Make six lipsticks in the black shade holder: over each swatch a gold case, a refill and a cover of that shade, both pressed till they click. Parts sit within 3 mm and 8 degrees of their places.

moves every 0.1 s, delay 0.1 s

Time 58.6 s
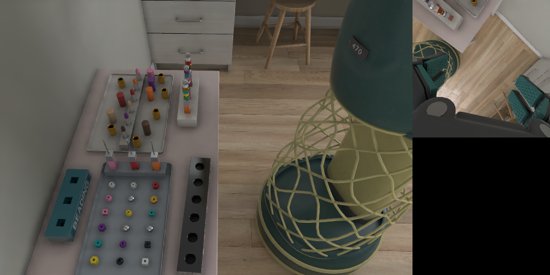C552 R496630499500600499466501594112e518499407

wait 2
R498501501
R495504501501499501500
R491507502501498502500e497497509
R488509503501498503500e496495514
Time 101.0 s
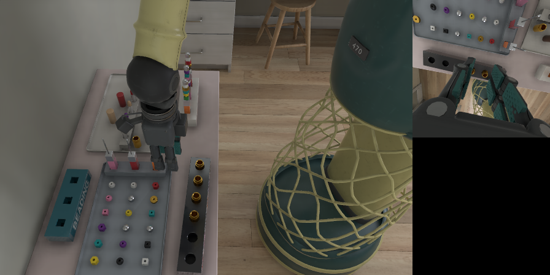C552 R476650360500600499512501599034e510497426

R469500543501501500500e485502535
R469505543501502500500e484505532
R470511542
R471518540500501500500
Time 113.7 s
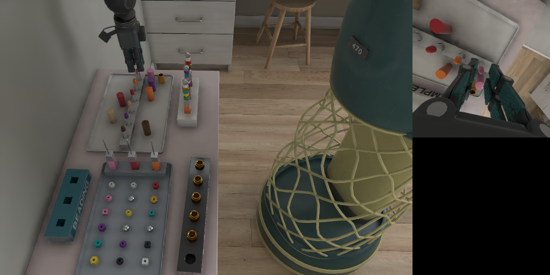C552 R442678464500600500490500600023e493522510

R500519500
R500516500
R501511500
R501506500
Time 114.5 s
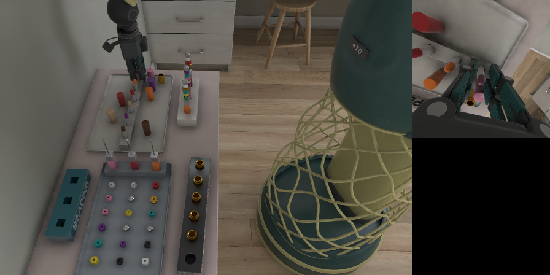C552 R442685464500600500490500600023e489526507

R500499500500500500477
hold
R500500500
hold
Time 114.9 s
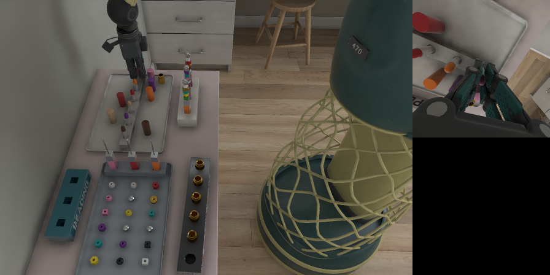C552 R442685464500600500490500600008e489526508

R500499499
R500492499
R501483499
R502469497
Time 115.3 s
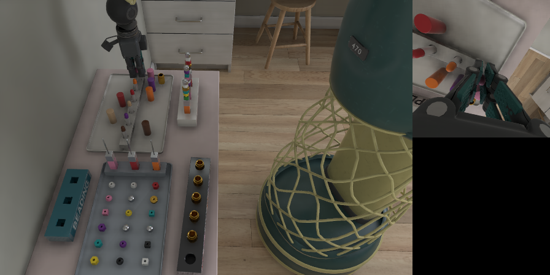C552 R442682464500600500490500600008e491524508

R503458493500501500500e520475510
R506454484500502500500e520473505
R509456475500502500500e517473495
R512464464e511475483
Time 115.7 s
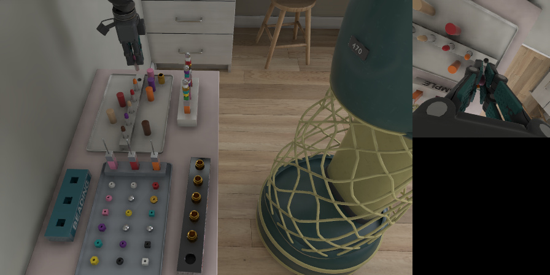C552 R445663458499600500493500600008e499512510

R514473457501501499500e506479475
R516482453500502499500e501484468
R517488450e498487464
R518494449500502500500e496490461
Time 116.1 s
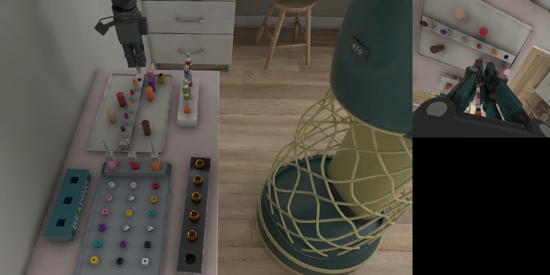C552 R452655438500600500494500600008e500504495

R518498449500502500500
R518500449
R518500449499501500500e497496459
R518500450499502500500e498497460
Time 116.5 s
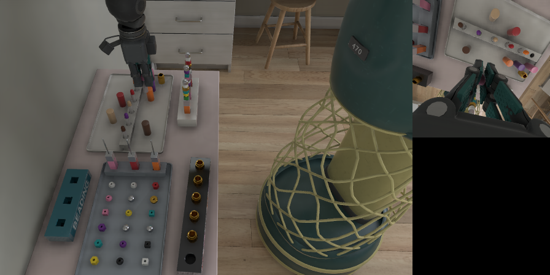C552 R459654416500600501497499600008e499501476

R518500450499502500500e500497459
R518500449e501498458
R518500449500501500500e502500459
R518499449500502500500e503501460
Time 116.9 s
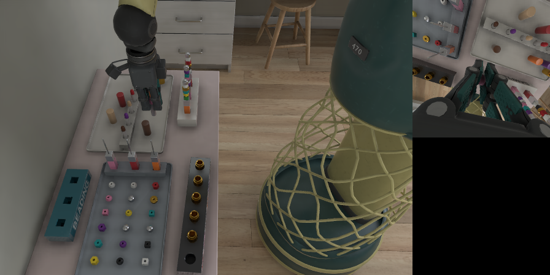C552 R467654394500600501499499600007e499500457

R518499450499502500500
R518499450499502500500
R518500450
R518500449499501500500e505505463
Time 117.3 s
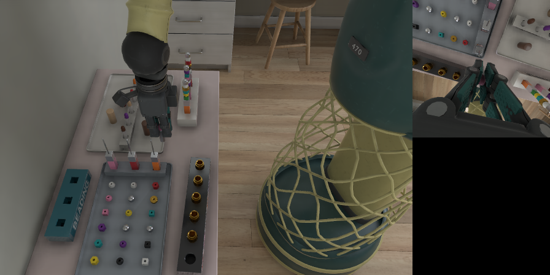C552 R475654372500600501502499600007e502501438

R518500449499501500500e505507465
R517500450499502500500e507507464
R517500450500502500500e508508464
R518502450e509510463
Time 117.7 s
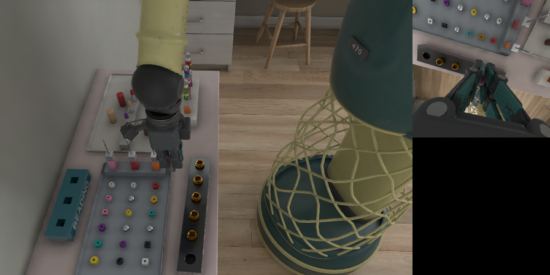C552 R483654350500600501505499600007e505504422

R518505450499501500500e509512463
R517513453499502500500e508516462
R515521458e506521461
R511529469499501500500e503524466
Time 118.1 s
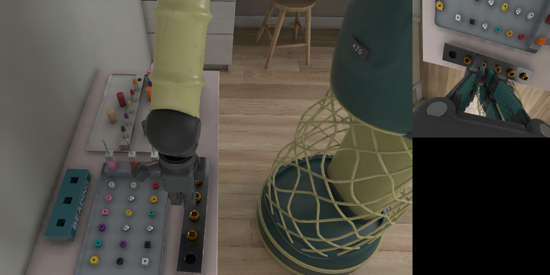C552 R490660329500600501506499600007e508511405

R507532481499501500500e500523474
R503526492499501501500e499518483
R501516498
R501507500
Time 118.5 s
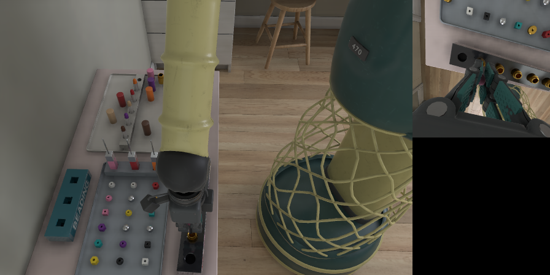C552 R492671324500600500508500600007e508519396

hold
hold
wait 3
R500500501
hold
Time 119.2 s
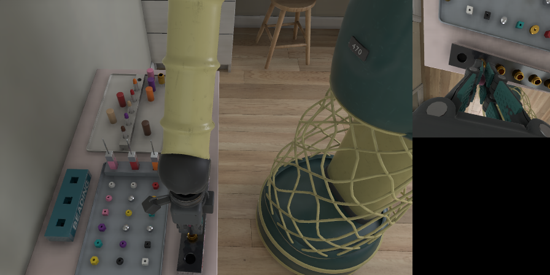C552 R492671324500600500508500600007e508519396

hold
hold
R500503499
R500506499
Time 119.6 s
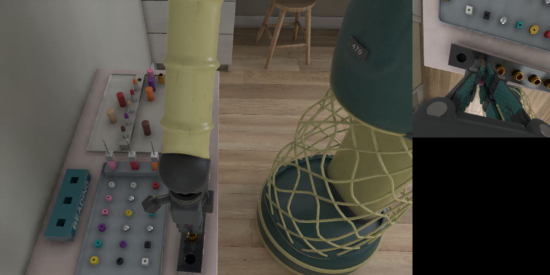C552 R492672324500600500508500600007e508519396

R500508500
R500507500
R500508500
R500509500
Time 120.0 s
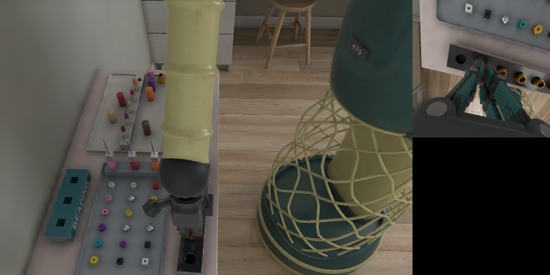C552 R492675324500600500508500600007e508522394

R500511500
R500511500
R500509500
R500506500
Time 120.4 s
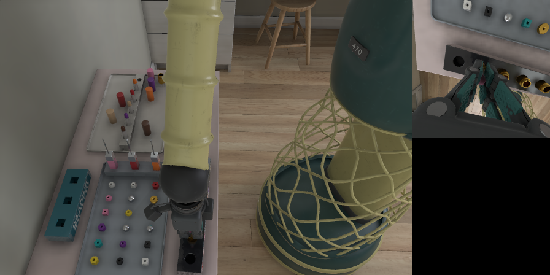C552 R492680324500600500508500600007e507525392

R500505500
R500504500
hold
hold
R500501501
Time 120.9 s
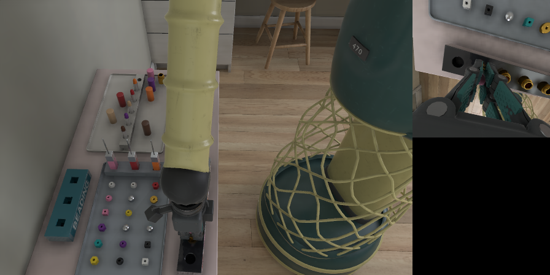C552 R492681324500600500508500600007e507525392

R500500501500500500515
hold
R500500500
hold
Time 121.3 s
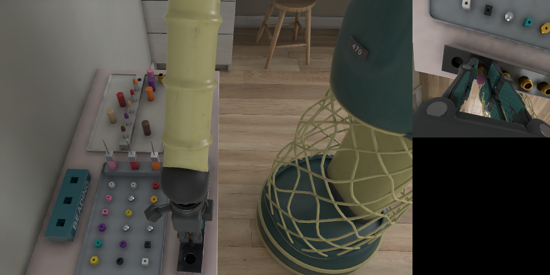C552 R492681324500600500508500600023e507525392

R500498500500500500511
R500492500
R500483500e501489508
R500468502e502479516
